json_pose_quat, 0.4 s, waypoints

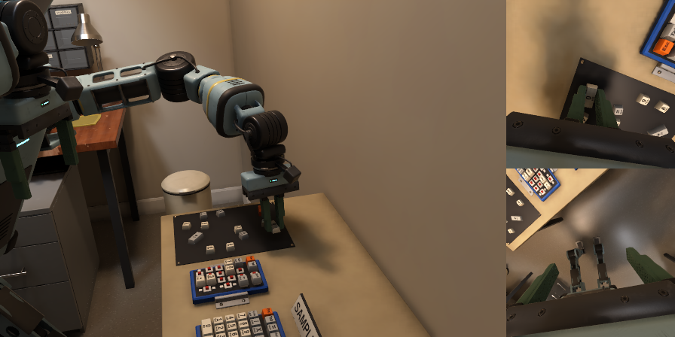R 351 -101 282, 0 0 -100, 0 -100 0, 110. L 630 198 35, 6 -9 -99, -86 -52 0, 17. Base. Camera 801 -652 546, -22 89 -40, 98 21 -6
{"right": {"position": [0.351, -0.101, 0.282], "rotation": [0.000, 1.000, 0.000, 0.000], "gripper": 0.110}, "left": {"position": [0.630, 0.198, 0.035], "rotation": [0.024, 0.869, -0.491, 0.047], "gripper": 0.017}, "base": [0.000, 0.000, 0.000]}

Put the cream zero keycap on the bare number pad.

{"left": {"position": [0.550, 0.076, 0.051], "rotation": [0.028, 0.843, -0.535, 0.044], "gripper": 0.014}}
